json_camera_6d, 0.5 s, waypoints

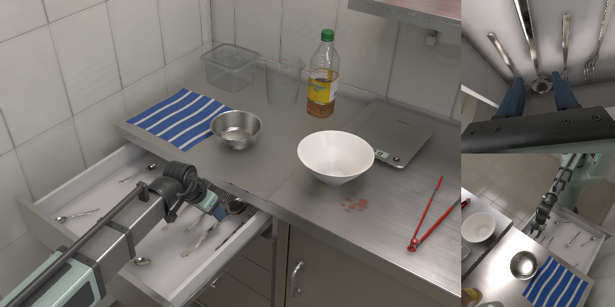R -47 157 1372, 33 47 82, -76 -38 53, 45. Camera 1033, -3 -79 -61
{"arm": {"position": [-0.047, 0.157, 1.372], "rotation": [-0.560, 0.795, -0.231, -0.759, -0.382, 0.527], "gripper": 0.045}}

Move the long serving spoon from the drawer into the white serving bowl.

{"arm": {"position": [-0.045, 0.160, 1.374], "rotation": [-0.561, 0.795, -0.231, -0.758, -0.382, 0.528], "gripper": 0.030}}
